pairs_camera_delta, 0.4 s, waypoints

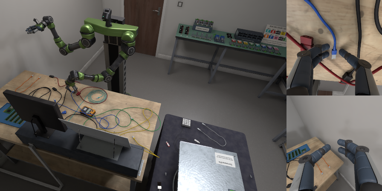R -1132 -627 1636, -80 54 -26, -59 -61 54, 18, tips 0 -18 145, 12 17 147, -12 17 147. L -726 -42 1701, -8 70 71, -98 -20 8, 23, tips 0 21 145, 12 -20 146, -12 -20 146. Base. Camera 2107, 8 -70 -70

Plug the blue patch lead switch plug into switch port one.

R: position x=+0 y=+0 z=+0 thumb thumb_x=+0 thumb_y=+0 thumb_z=+0 index index_x=+0 index_y=+0 index_z=+0 middle middle_x=+0 middle_y=+1 middle_z=+0 | L: position x=+0 y=+1 z=+2 rotation rx=+0.1 ry=+0.1 rz=-0.1 grip=-9 thumb thumb_x=+0 thumb_y=-4 thumb_z=+0 index index_x=+0 index_y=+4 index_z=+0 middle middle_x=+0 middle_y=+5 middle_z=+0 | base forward=+0 left=+0 turn_left=+0.0
